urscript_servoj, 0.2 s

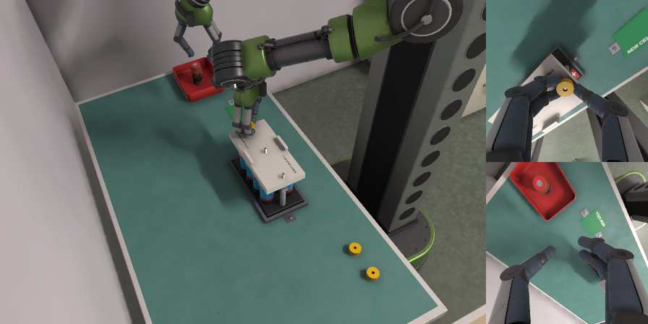R joints 7 -22 104 -22 -47 -145, 368 -287 901, 0 0 -100, -85 53 0, 34, tips 0 -26 145, 12 25 147, -12 25 147. L joints -36 6 65 39 -83 69, 343 -52 831, 1 1 -100, -74 -67 -1, 16, tips 0 17 144, 12 -18 146, -12 -16 146. Torso joints 829. Base. Camera 635 618 1557, -24 -60 -76, -90 43 -6
servoj([0.1210, -0.3824, 1.8139, -0.3869, -0.8200, -2.5256]) # right
rq_move(187) # right
set_thumb([0.000, -0.026, 0.145]) # right
set_index([0.012, 0.025, 0.147]) # right
set_middle([-0.012, 0.025, 0.147]) # right
servoj([-0.6259, 0.0984, 1.1422, 0.6755, -1.4422, 1.1984]) # left
rq_move(222) # left
set_thumb([0.000, 0.017, 0.144]) # left
set_index([0.012, -0.018, 0.146]) # left
set_middle([-0.012, -0.016, 0.146]) # left
set_torso([0.829])
set_base([0.000, 0.000, 0.0000])

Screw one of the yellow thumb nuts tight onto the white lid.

servoj([0.1222, -0.3820, 1.8134, -0.3854, -0.8197, -2.5273]) # right
set_thumb([0.000, -0.026, 0.146]) # right
servoj([-0.6869, 0.2350, 0.9653, 0.4274, -1.7509, 0.6545]) # left
rq_move(252) # left
set_thumb([0.000, 0.003, 0.138]) # left
set_index([0.012, -0.006, 0.142]) # left
set_middle([-0.012, -0.006, 0.143]) # left
set_base([0.000, 0.000, -0.0004])
